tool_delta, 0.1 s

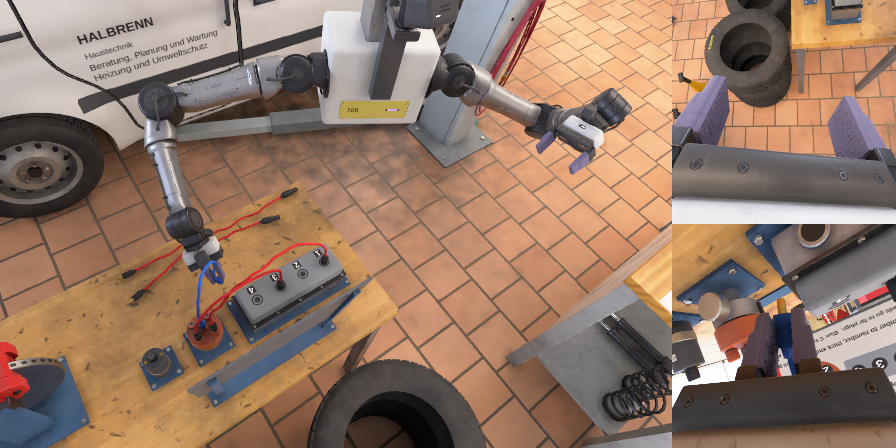R -208 1134 521, 47 71 -52, 87 -28 41, 16. L 662 787 741, -65 55 -53, -47 27 84, 94. Camera 1263, 9 84 53, 99 -11 0

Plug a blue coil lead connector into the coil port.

R465454489512495501484 L500500500
